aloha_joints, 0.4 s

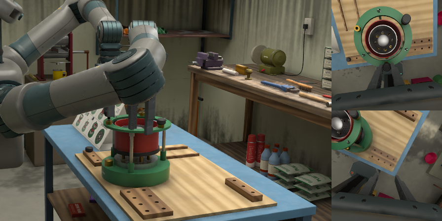R joints 126 58 -96 129 -60 98 -126, 414 -284 267, 0 0 -100, 30 -95 0, 60. L joints 127 17 -100 119 -57 76 -86, 415 2 247, 0 0 -100, 0 -100 0, 28. Torso joints 626. Base. Camera -115 -1632 646, 40 89 -22, 92 -40 4
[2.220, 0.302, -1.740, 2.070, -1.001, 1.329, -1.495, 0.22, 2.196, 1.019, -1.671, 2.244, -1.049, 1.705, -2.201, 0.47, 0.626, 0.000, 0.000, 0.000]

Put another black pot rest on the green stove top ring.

[2.209, 0.301, -1.748, 2.079, -1.017, 1.318, -1.487, 0.15, 2.196, 1.019, -1.671, 2.244, -1.050, 1.705, -2.201, 0.47, 0.626, 0.000, 0.000, 0.000]
